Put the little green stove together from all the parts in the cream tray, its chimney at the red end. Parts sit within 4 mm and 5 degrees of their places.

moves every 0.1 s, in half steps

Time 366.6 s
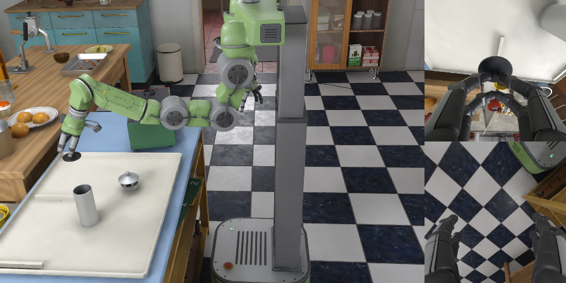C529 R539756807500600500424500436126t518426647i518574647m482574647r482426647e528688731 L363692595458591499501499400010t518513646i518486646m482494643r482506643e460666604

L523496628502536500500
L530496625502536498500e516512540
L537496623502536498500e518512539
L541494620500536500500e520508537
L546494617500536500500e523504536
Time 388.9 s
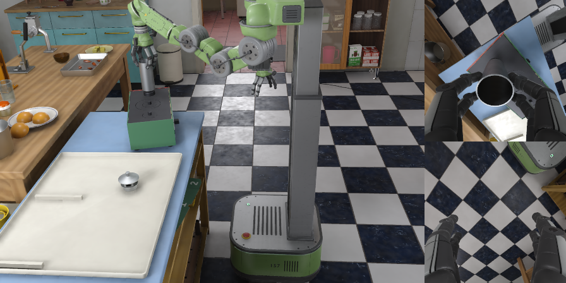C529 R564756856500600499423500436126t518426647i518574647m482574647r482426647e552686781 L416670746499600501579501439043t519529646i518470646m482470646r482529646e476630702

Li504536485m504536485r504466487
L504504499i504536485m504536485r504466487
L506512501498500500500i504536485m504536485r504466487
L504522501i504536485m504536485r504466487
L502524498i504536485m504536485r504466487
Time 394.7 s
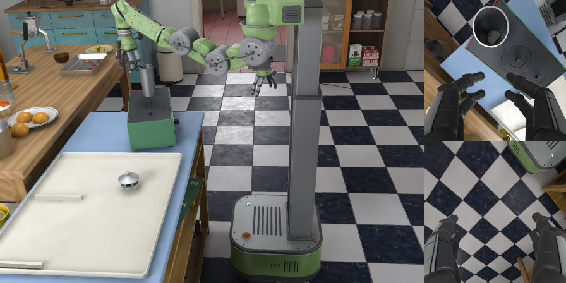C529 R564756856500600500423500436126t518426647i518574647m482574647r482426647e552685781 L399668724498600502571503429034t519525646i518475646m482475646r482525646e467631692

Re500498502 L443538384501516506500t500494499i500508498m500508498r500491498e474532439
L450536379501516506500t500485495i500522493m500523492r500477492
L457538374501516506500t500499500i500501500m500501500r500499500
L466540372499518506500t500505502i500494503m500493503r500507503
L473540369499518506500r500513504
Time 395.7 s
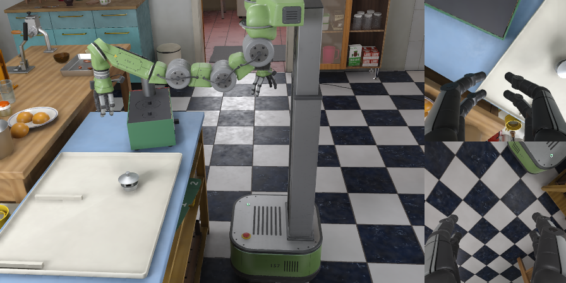C529 R564756856500600499423500436126t518426647i518574647m482574647r482426647e552685781 L383689660490599503546507412032t519524647i518476646m482476647r482524646e462653658

L526538370495516505500
L533538374495516505500
L543538376495516505500
L550540380493516503500
L555540385493516503500
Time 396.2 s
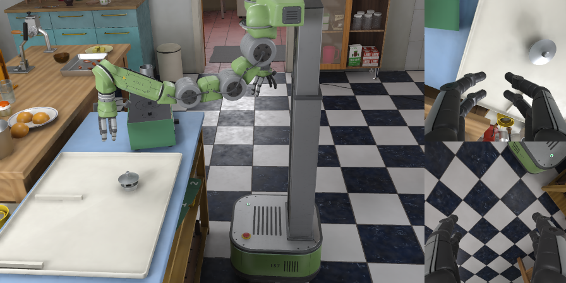C529 R564756856500600500423500436126t518426647i518574647m482574647r482426647e552685781 L392699627486599501532505405032t519524647i518476646m482476647r482524646e471666643

L558540392493516503500
L562542403493516503500
L559540416493514503500
L548536437494510501500
L533530458496506501500
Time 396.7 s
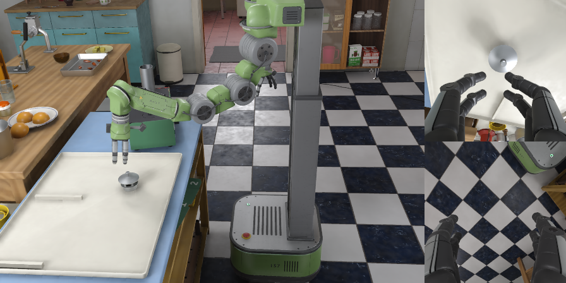C529 R564756856500600500423500436126t518426647i518574647m482574647r482426647e552685781 L406709604483599498520501402032t519524647i518476646m482476647r482524646e481678634

L519520477
L508510490
hold
hold
hold
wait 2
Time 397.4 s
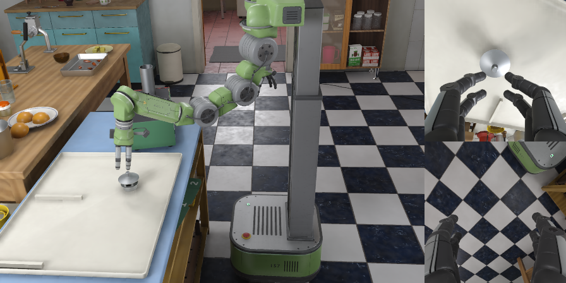C529 R564756856500600500423500436126t518426647i518574647m482574647r482426647e552685781 L408712601483598497518500402032t519524647i518476646m482476647r482524646e483680633

L501498504
hold
hold
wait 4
L500508498
L500518498
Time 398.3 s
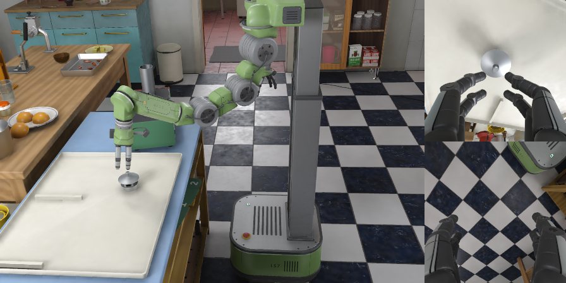C529 R564756856500600500423500436126t518426647i518574647m482574647r482426647e552685781 L408713601483598497518500402032t519524647i518476646m482476647r482524646e483680633

L498530498
L496536499
L496536499
L498528500
L500516500
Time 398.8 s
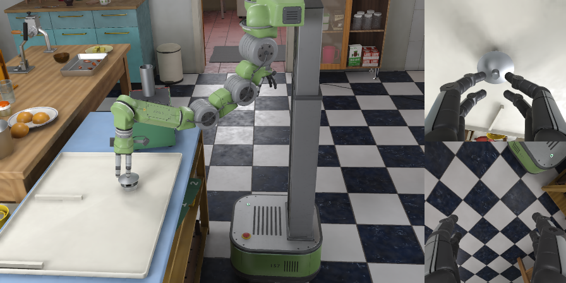C529 R564756856500600500423500436126t518426647i518574647m482574647r482426647e552685781 L407721601483599497518500402032t519524647i518476646m482476647r482524646e484683634

L500508500
hold
hold
hold
Lt500494500i500505500m500505500r500496500
hold
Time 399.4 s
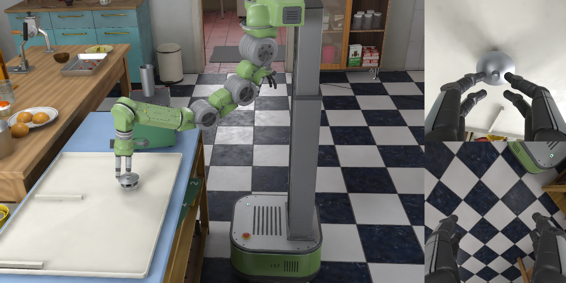C529 R564756856500600500423500436126t518426647i518574647m482574647r482426647e552685781 L407723601483598497519500402027t519521647i518478646m482478647r482523646e484684634

Lt500494500r500496500
Lt500494500i500505500m500505500r500496500
Lt500494500i500505500m500505500r500496500
Lt500494500m500505500r500496500
Lt500494500i500505500m500505500r500496500
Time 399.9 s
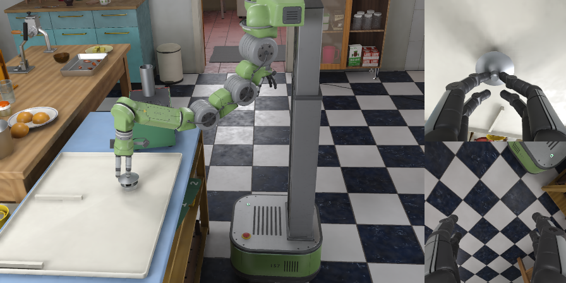C529 R564756856500600500423500436126t518426647i518574647m482574647r482426647e552685781 L407723601483598497519500402013t519513647i518483647m482485647r482517646e484684634

Lt500499499i500501500m500505500r500496500
Lt500500499m500505500r500496500
Li500500499m500505500r500496500
Lm500505500r500496501
Lm500505500r500496500
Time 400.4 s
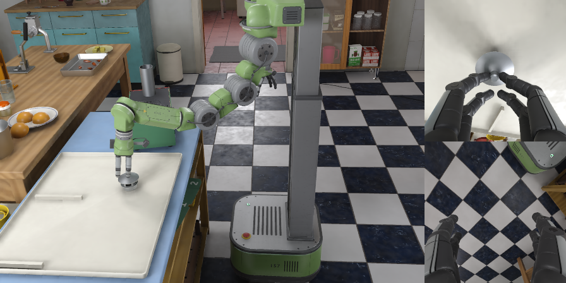C529 R564756856500600500423500436126t518426647i518574647m482574647r482426647e552685781 L407723601483598497518500402014t519513647i518483647m482491647r482512647e484684634

Lm500505500r500495500
Lr500494500
Lr500495500
Lt500495498i500508497m500508496r500493496
Lt500485493i500522491m500522487r500479488
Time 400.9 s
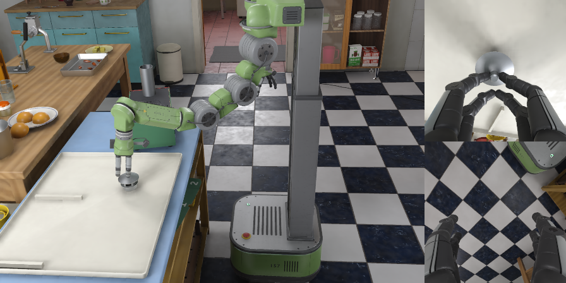C529 R564756856500600500423500436126t518426647i518574647m482574647r482426647e552685781 L407723601483598497518500402012t519512646i518484646m482495647r482507647e484684634

Lt500481491i500527487m500528483r500474484
hold
Lt500481490i500526487m500527483r500474484
Lm500527483
Lt500481490i500527486m500528482r500473483
Lt500480490i500528486r500472483
L502492500t500480489i500529485m500529481r500471482
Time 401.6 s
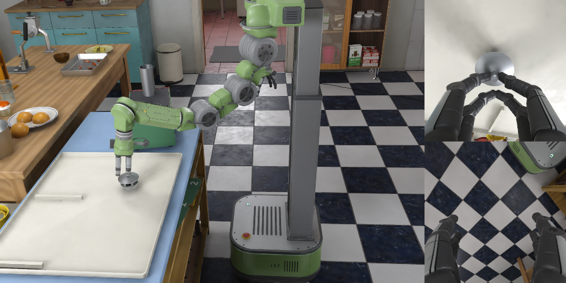C529 R564756856500600500423500436126t518426647i518574647m482574647r482426647e552685781 L407723601483598497519500402009t519511646i518485646m482496646r482506646e484684634

L502480500500502500500t500479489i500530484m500530480
L498458508r500470481
L489436522500502500500t500478488i500531483m500531479r500470480
L480422545500506500500r500469480
L471420567500510500500t500477487i500533481m500533476r500467478
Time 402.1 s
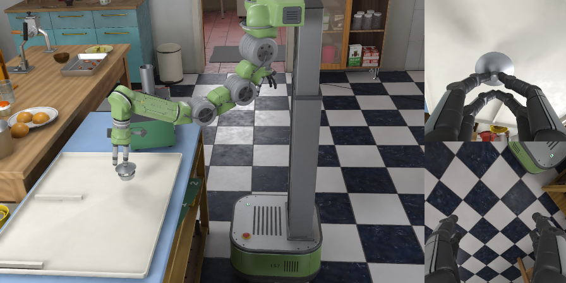C529 R564756856500600500423500436126t518426647i518574647m482574647r482426647e552685781 L404711605483598497516500401009t519510646i518485645m482496646r482506646e481678635

L466424585500510500500t500476486i500535480m500534475r500466477
L463432596500510500500
L466440601500512500500
L469446606500514498500
L473446607500512498500
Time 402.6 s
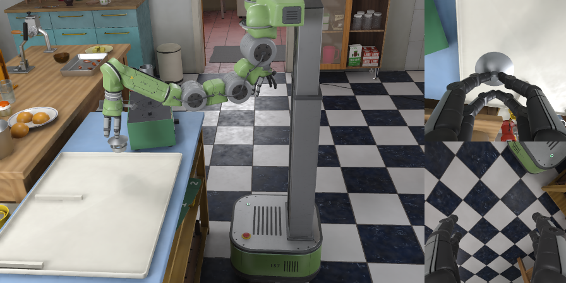C529 R564756856500600500423500436126t518426647i518574647m482574647r482426647e552685781 L395695630483598498506499400009t519510645i518486645m482497646r482506646e474667645

L477448608502512500500
L481446610502512500500
L486448612500512500500
L491446610500514500500
L495448611502514500500
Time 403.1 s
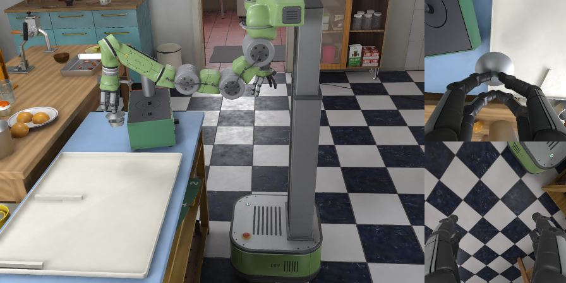C529 R564756856500600500423500436126t518426647i518574647m482574647r482426647e552685781 L390681658483599500495499400009t519510645i518486645m482497646r482506646e469655659

L499446612502512500500
L505448611500512500500
L509446610500512500500
L513446611502512500500
L517446612502512500500
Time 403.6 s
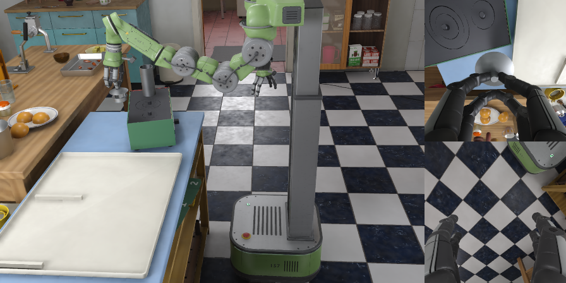C529 R564756856500600500423500436126t518426647i518574647m482574647r482426647e552685781 L391668688483599502484499401009t519510645i518486645m482497646r482506646e468642673

L522448609502514500500
Re500502500 L528448610502514500500e513436554
L532448607500512500500
L536446608500512500500
L539448606502512500500
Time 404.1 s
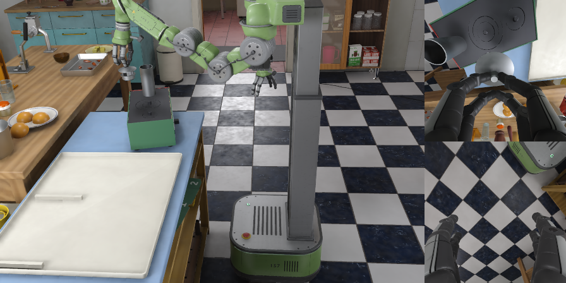C529 R564756856500600499423500436126t518426647i518574647m482574647r482426647e552685781 L398655717484599504473499404009t519510645i518486645m482497646r482506646e472627687

L543450605502512500500
Re500502500 L548456602502512500500e513468556
Re500504500 L551470595500512500500e513484554
L548492582500510500500e515502546
L538512561502508500500e513512534
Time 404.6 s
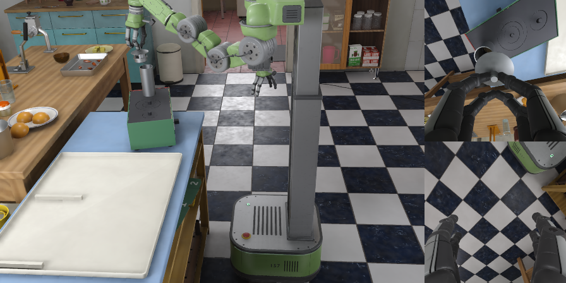C529 R564756856500600500423500436126t518426647i518574647m482574647r482426647e552686781 L408646741484599505464499407009t519510645i518486645m482497646r482506646e476620701

Re500496502 L522528533
L510530510
L504520499
L503508497500502500500
L503502497
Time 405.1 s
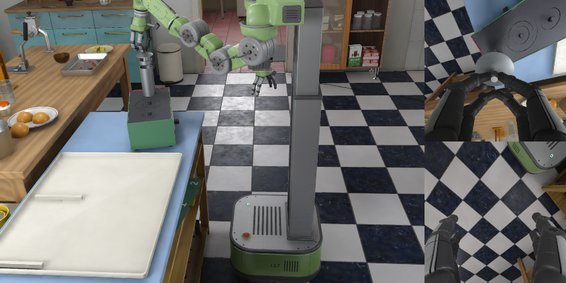C529 R564756856500600500423500436126t518426647i518574647m482574647r482426647e552685780 L412652748484599506461500408009t519510645i518486645m482497646r482506646e478625703

hold
hold
hold
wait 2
L503498495
L503498495
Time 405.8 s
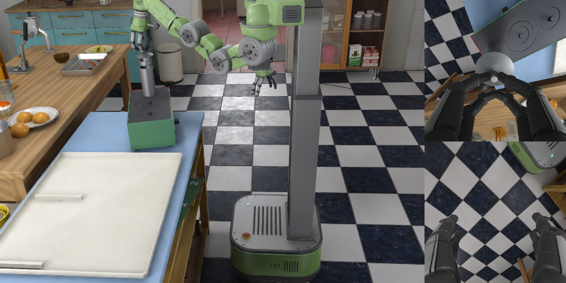C529 R564756856500600499423500436126t518426647i518574647m482574647r482426647e552685781 L412652748484599506461500408009t519510645i518486645m482497646r482506646e478625703

hold
hold
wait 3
L503506497500498498500
L502516498
L500526498502498498500
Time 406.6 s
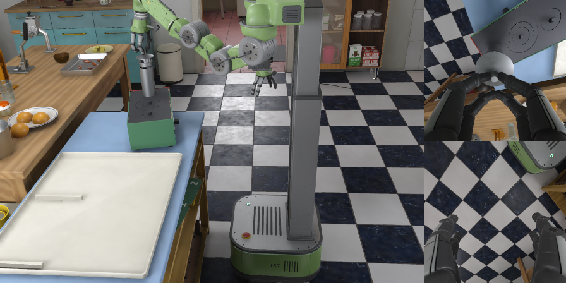C529 R564756856500600499423500436126t518426647i518574647m482574647r482426647e552685781 L412654747485599506462500408009t519510645i518486645m482497646r482506646e477626703

L500528498
L503530497
L505530497
L503534497
L500536498
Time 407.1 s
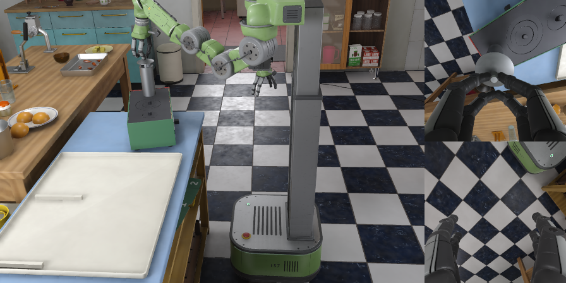C529 R564756856500600500423500436126t518426647i518574647m482574647r482426647e552685781 L412660747485599508462501407008t519510645i518485645m482497646r482506646e478632702

L500534498
L501536496
L501530496
L500522498
L500512498
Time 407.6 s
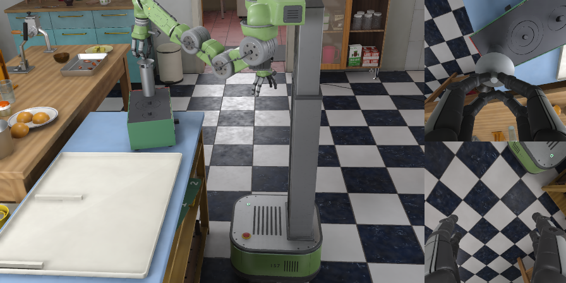C529 R564756856500600499423500436126t518426647i518574647m482574647r482426647e552685781 L412660747485599508462502407008t519510645i518486645m482497646r482506646e477632702

L500504498
L500500498
hold
L503500497
hold
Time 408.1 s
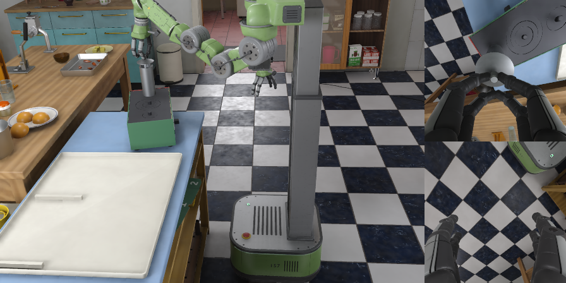C529 R564756856500600499423500436126t518426647i518574647m482574647r482426647e552685781 L412660747485599507462501407008t519510645i518485645m482497646r482506646e478631702

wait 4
Lt500488494i500519492m500519489r500481490
Lt500501500i500501500m500501500r500499500
Li500499500m500499500r500501500
Lt500501500i500499500m500499500r500501500
Lt500501500i500499500m500499499r500501499
Lt500502500i500498500m500498499r500502499
Lt500510500i500491500m500488500r500512500
Lt500511501i500487501m500484501r500513501
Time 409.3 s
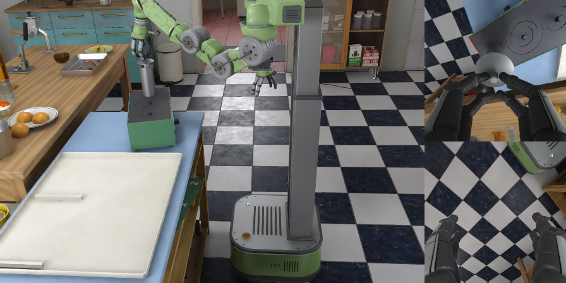C529 R564756856500600499423500436126t518426647i518574647m482574647r482426647e552685781 L412660747485599507462501407018t519515645i518481646m482492646r482511646e478632702

Lt500507501i500490501r500512501
Li500497501
Li500503500
Li500505500
Lt500501500m500499500
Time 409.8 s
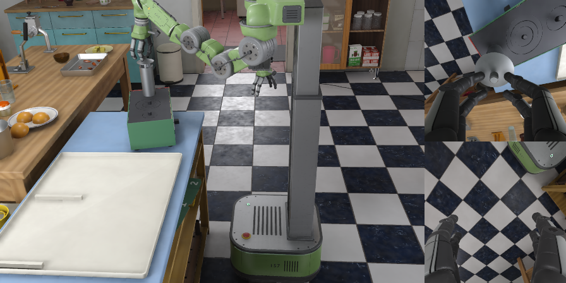C529 R564756856500600499423500436126t518426647i518574647m482574647r482426647e552685781 L412660747485599507462501407032t519522646i518474647m482478647r482523647e478632702

hold
hold
L502486498t500506500i500495500m500494500r500506500
L502468498t500511500i500489500m500489500r500511500
L503442497t500516500i500484500m500484500r500516500
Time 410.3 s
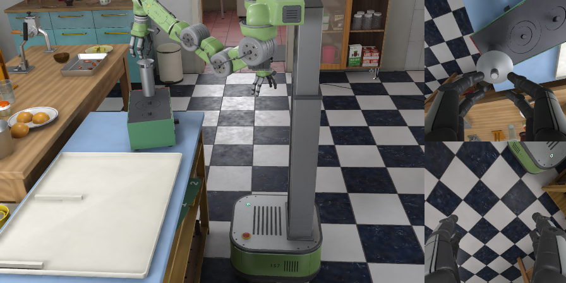C529 R564756856500600499423500436126t518426647i518574647m482574647r482426647e552685781 L412656748485599507462501407044t519531646i518470647m482471647r482529647e478629702

L503420497t500517500i500482500m500482500r500518500
L503400497t500518500i500481500m500481500r500519500
L503396497t500514500i500485500m500484500r500516500
L503414497i500490500
L503436497m500495499
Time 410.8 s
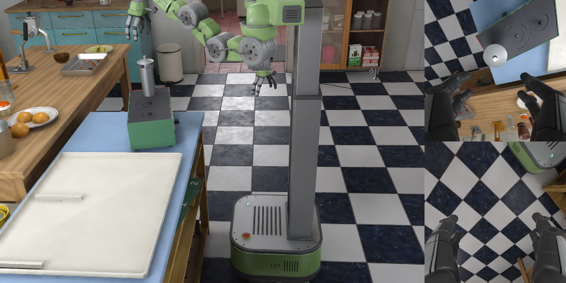C529 R564756856500600499423500436126t518426647i518574647m482574647r482426647e552685781 L412634747485599507462501407088t519552647i518448647m482448647r482552647e477607702

Re500502502 L503464497e492482507
Re500504502 L503482497e492502509
hold
hold
hold
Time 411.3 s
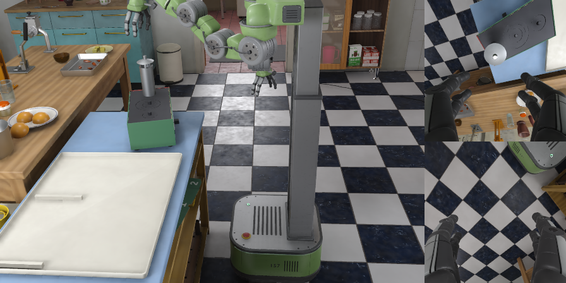C529 R564756856500600499423500436126t518426647i518574647m482574647r482426647e552686781 L412630747485599507462501407089t519553647i518447647m482447646r482553647e476605703

hold
hold
hold
hold
hold
